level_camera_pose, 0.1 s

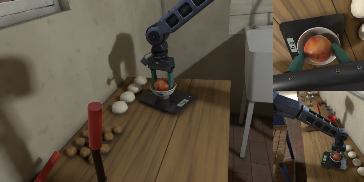R 56 429 851, 0 100 0, -76 0 65, 74. Camera 1318, -7 47 88, 99 15 0
R514607463500600500424500565074

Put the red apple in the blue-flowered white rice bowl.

R514607463500600500424500565089
